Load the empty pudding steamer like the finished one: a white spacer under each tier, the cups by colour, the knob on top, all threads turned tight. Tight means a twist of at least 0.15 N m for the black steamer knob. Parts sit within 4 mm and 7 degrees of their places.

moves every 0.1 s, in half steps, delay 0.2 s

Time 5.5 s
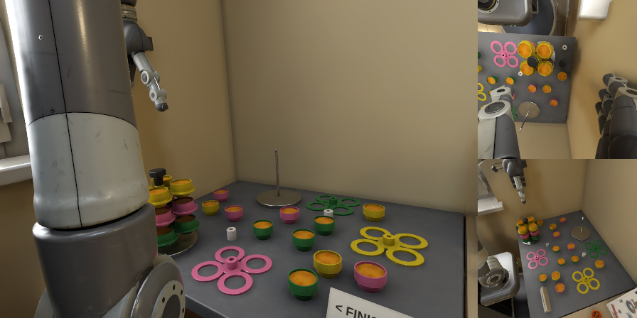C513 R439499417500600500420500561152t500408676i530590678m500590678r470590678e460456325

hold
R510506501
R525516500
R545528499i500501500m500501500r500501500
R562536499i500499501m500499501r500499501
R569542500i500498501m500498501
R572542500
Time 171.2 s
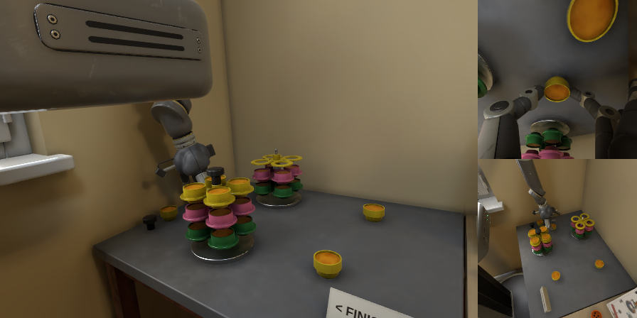C513 R472571440524597510462500592043t500465676i530621660m500531678r470621660e456410402

R530456512i500492505r500492505
R553452520i500492505r500492505
R567446526499500501500i500492505r500492505
R570440526i500492505r500492505
R557426522i500492505r500492505
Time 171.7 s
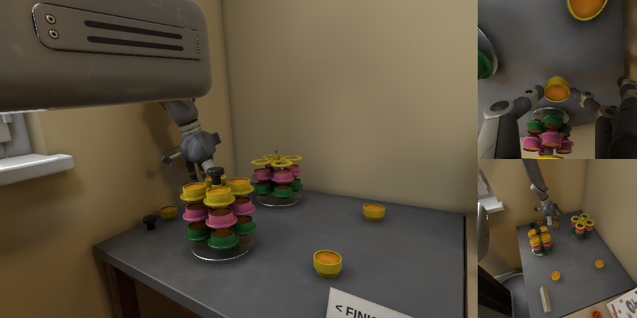C513 R480560443524597510461500592043t500465676i530607669m500531678r470607669e469401397

R540414516i500492504r500491504
R534410514
R538418512
R548444516i500498501r500499501
R558470520
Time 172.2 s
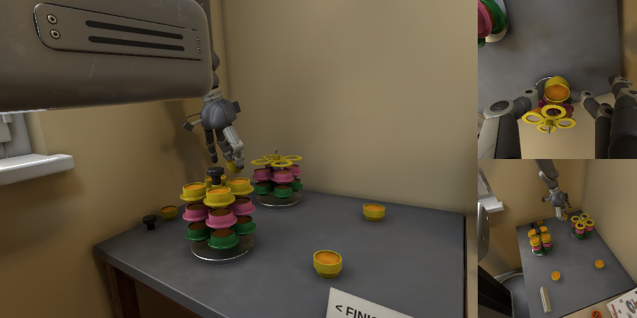C513 R494538449524597510461500592043t500465676i530596676m500531678r470595676e483389385

R563490522
R563502522500500500500
R545514516
R526522508
R509516503
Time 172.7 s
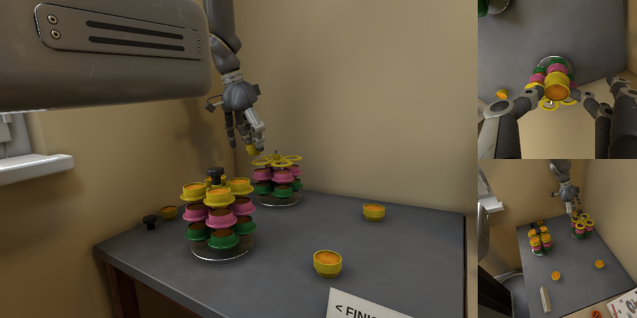C513 R508533453523597510461500592043t500465676i530595676m500531678r470595676e491390383

hold
hold
hold
R497506500503500497500
R496512501503500494500
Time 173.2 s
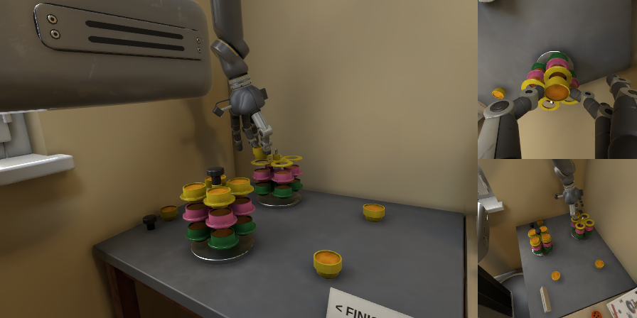C513 R512536455524597510461500592043t500465676i530595676m500531678r470595676e492393385

R494514500
R499516499
R501518499
R501516501
R500512500
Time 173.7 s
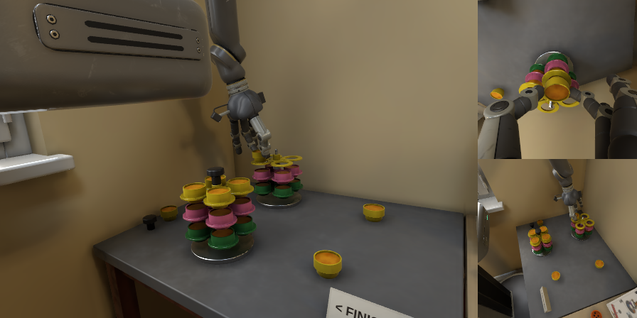C513 R511539455526596511461500592043t500465676i530595676m500531678r470595676e490394387

R500510500
R500506500
R500504500
hold
hold
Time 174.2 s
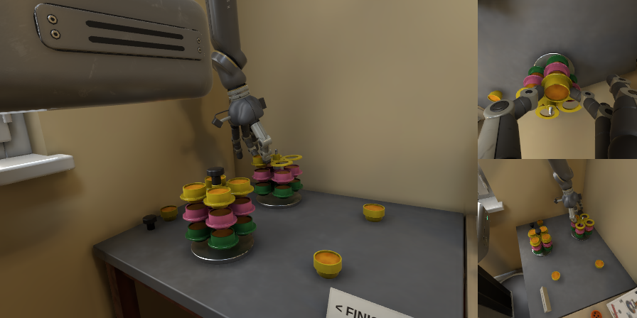C513 R511542455526596511461500592043t500465676i530595676m500531678r470595676e490396389

hold
R501500499t500505499m500492498
Rt500499500m500499500
Rt500498500m500501500
Rt500497500m500502500
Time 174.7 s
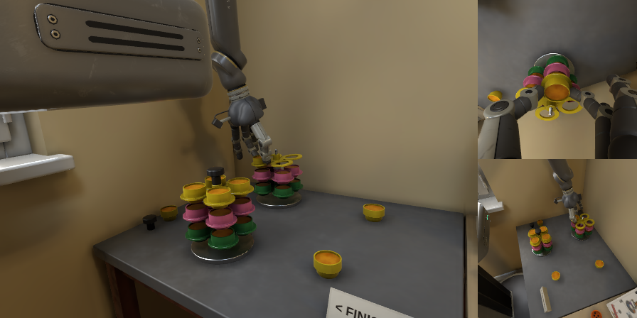C513 R511543455526596511461500592043t500465676i530595676m500531678r470595676e489396389

Rt500497500m500504500
Rt500494500i500508496m500507500r500508496
Rt500497500i500517491r500517491
Ri500520488r500520488
Ri500519487m500501500r500519487
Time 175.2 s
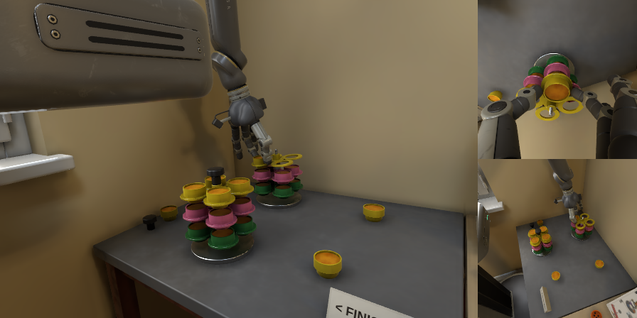C513 R511543455526596511461500592054t500460676i530599675m500537678r470599675e489396389

hold
R501490499i500509493r500509492
R506474497
R521460487i500503497r500504497
R542452471497502503500
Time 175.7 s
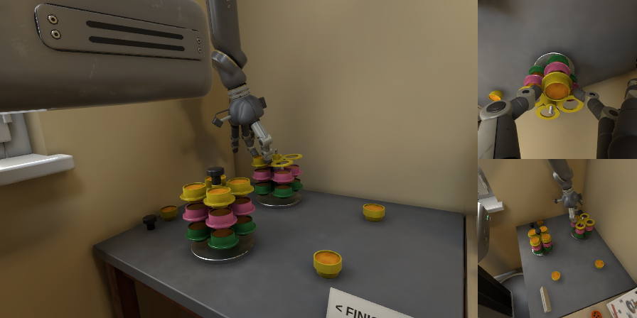C513 R512540455526596511461500592057t500459676i530623658m500539678r470622659e490394388

R564456459497504506500i500502498
R581470451497506509500i500504496
R587484445496506510500
R590490445496506510500
R588494446496506510500
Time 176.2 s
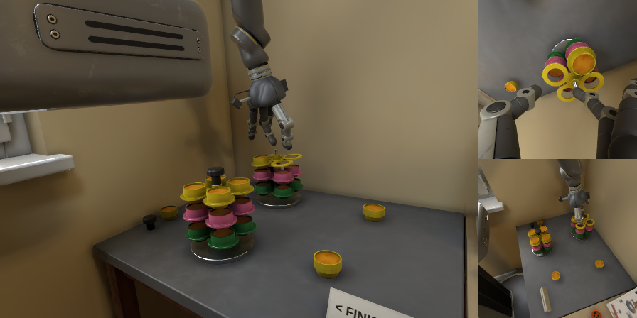C513 R530530443521597508465500594057t500459676i530622660m500539678r470625657e502388375

R588498446496506510500e567510451
R587508445496506510500e567518454
R587520445496508510500
R583534449497508509500
R576550454497506509500
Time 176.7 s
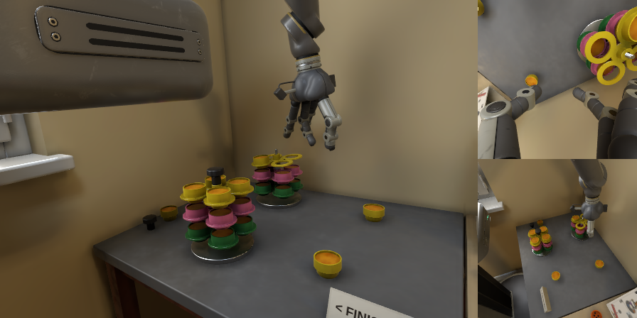C513 R551531429513599504469500595057t500459676i530622660m500539678r470625657e517390364

R566566458499506510500
R557578464499506510500
R550582468497506509500
R543582473497506506500
R534574480499504504500
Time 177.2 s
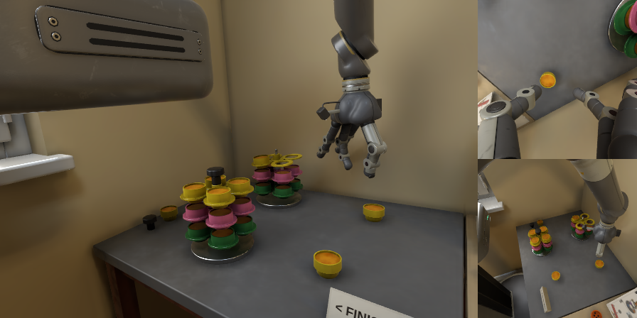C513 R571550417503600500476500597057t500459676i530622660m500539678r470625657e537408359

R522558486
R513536493
R503514497
hold
R500498500
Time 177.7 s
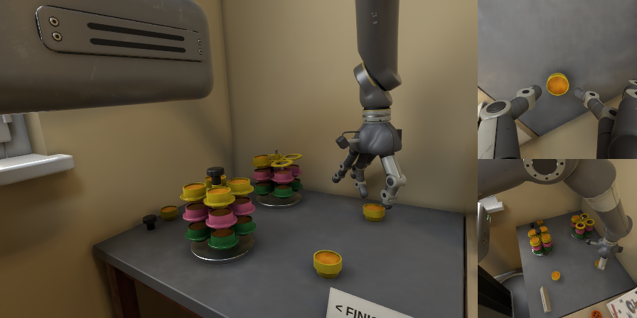C513 R577564413500600500478500597057t500459676i530622660m500539678r470625657e542419359

hold
R500506500
R500516500501500501500
R500522500
R500524500
R497522500
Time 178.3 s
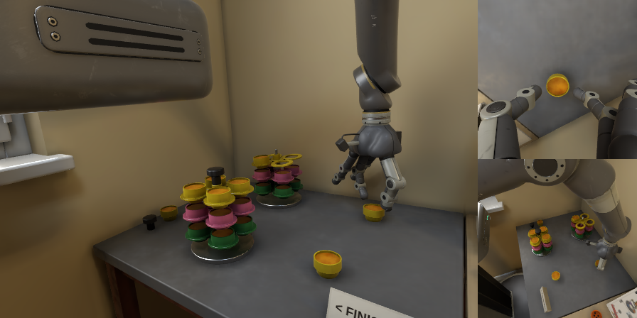C513 R577565413500600500478500597057t500459676i530622660m500539678r470625657e543421359

R497516500
R500510500
hold
hold
hold
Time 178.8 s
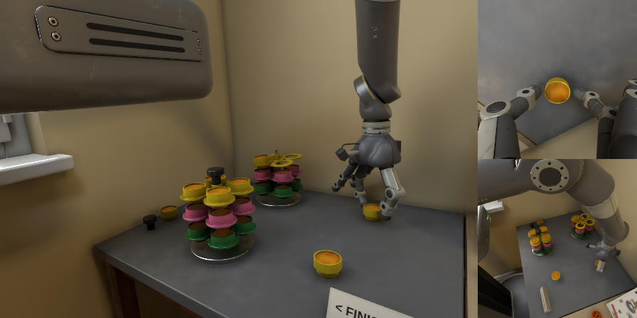C513 R577571413500600500478500597057t500459676i530622660m500539678r470625657e544425360

Rt500504500i500503497m500495500
Rt500505500
Rt500505500m500494500
Rt500505500m500494500
Rt500505500
Rt500502500m500497499
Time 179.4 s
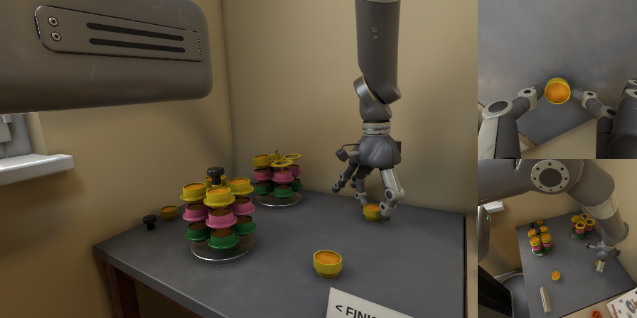C513 R577571413500600500478500597049t500463676i530621660m500535678r470625657e544425360

Rt500505498i500501499m500491497r500497502
Rt500508498i500497503m500485496r500493506
R500496500t500509498i500493505m500485496r500493506
R499480501t500510498i500492506m500485496r500492506
R496458504i500492506r500492506
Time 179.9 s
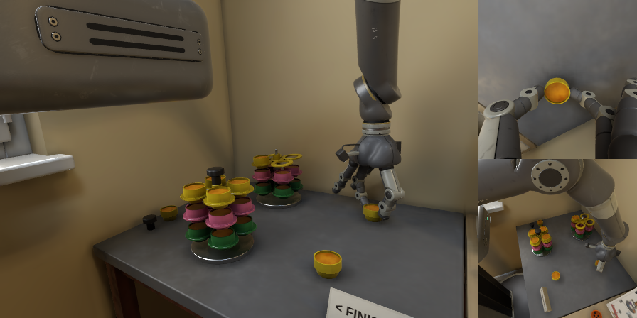C513 R577570413500600500478500597043t500465676i530617664m500531678r470619662e544424360

R490432510499492501500i500492505r500492506
R485414519499484501500r500492505
R478402526500478500500r500492505e480438483
R474400530500476500500i500494503r500492505
R469404534499474501500i500493504r500492504
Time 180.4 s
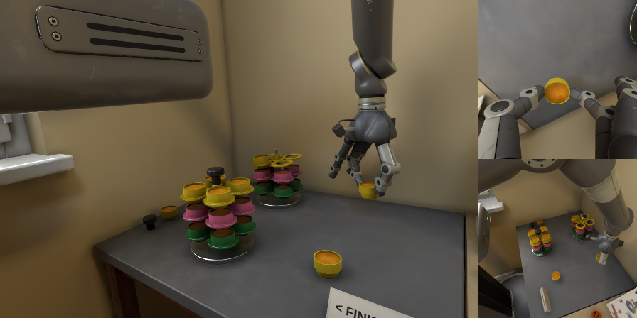C513 R574554416500600500470500595043t500465676i530606671m500531678r470608670e540414358

R461410543499472501500
R451422556499472501500i500494503r500496502
R442440566500472500500r500495502
R435466573500472500500
R429486579499472501500
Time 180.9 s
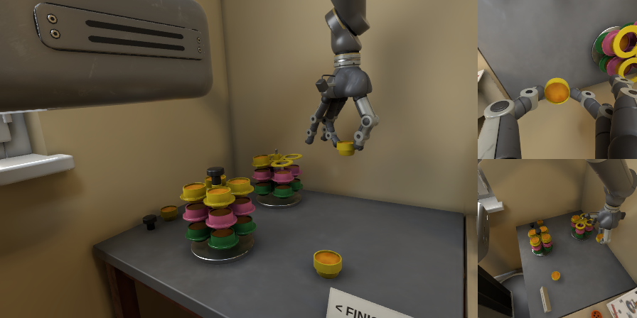C513 R563530429500600500446500584043t500465676i530598675m500531678r470599675e533400357

R428502580499474501500i500498501
R428512580500474500500
R433520574500476500500
R442528566500480500500
R458534546501488499500
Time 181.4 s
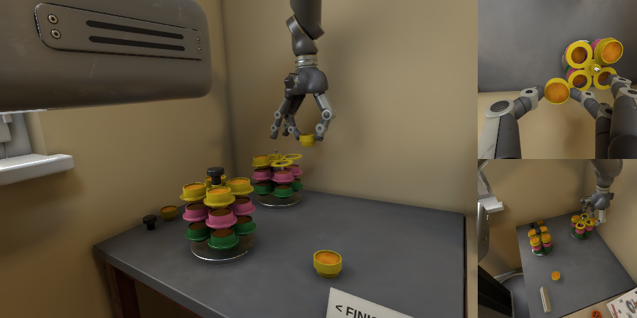C513 R543528450500600499426500567043t500465676i530595676m500531678r470595676e525403370

R476532524503494500500e500528520
R492518509
R499506501
hold
hold
